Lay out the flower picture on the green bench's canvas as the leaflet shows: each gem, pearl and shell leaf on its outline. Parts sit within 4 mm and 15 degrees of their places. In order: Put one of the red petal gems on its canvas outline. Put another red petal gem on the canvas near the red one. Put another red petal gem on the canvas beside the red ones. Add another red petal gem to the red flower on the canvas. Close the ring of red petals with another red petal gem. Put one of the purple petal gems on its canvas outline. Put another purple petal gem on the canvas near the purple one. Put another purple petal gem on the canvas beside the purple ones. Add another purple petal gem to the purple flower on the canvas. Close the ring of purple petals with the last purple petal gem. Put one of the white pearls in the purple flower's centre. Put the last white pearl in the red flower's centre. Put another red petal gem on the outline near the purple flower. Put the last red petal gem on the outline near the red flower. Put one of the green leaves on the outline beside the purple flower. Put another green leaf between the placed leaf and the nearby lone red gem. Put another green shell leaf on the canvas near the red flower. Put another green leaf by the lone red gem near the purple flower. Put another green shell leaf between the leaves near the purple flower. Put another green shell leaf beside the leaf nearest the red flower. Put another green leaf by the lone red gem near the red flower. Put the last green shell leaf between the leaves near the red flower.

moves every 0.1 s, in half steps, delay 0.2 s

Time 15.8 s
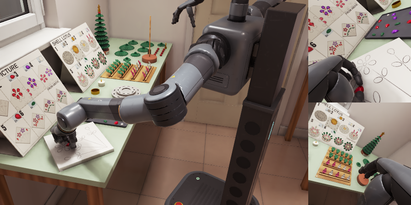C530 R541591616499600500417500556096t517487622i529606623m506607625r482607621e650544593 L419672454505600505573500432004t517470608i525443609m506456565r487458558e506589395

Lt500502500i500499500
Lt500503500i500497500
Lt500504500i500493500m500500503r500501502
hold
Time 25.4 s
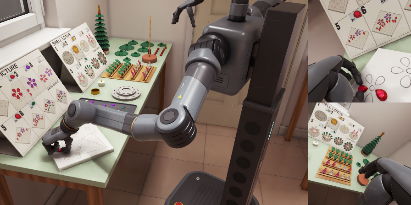C530 R541591616499600500417500556096t517487622i529606623m506607625r482607621e650544593 L413672444499600507599500511005t517470608i525442609m506455565r487458557e514607397

Lt500502500
Lt500499500
L500498500t500499500
L500492500
L500486500i500498500m500501503r500501503
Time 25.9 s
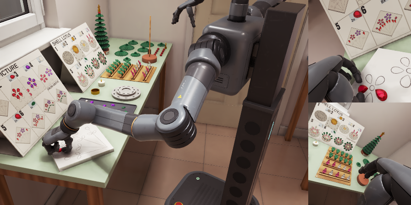C530 R541591616499600500417500556096t517487622i529606623m506607625r482607621e650544593 L413672444499600507599500511010t517473607i525437609m506455565r487458557e514607397

L500480500m500500505r500501505
L502472511t500499500i500499500m500500506r500501505
L505462532m500500506r500501505e488486500
L506466561m500500505r500501504e476494508
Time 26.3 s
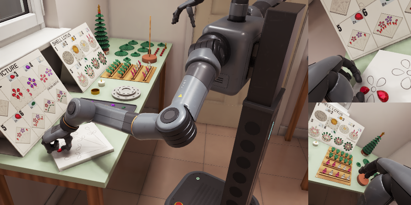C530 R541591616499600500417500556096t517487622i529606623m506607625r482607621e650544593 L413669443499600507599500511010t517472607i526436609m506456568r487459560e514605396

L509484589500502500500e467512522
L510496580r500500502e470518524
L504498541
hold
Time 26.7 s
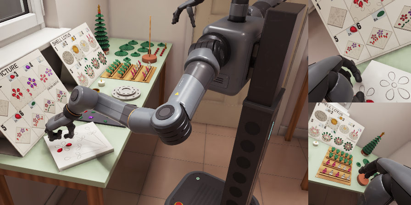C530 R541591616499600500417500556096t517487622i529606623m506607625r482607621e650544593 L414663456499600507599500510009t517472607i526436609m506456574r487460565e510605398

hold
hold
hold
L506502554t500501500i500499500
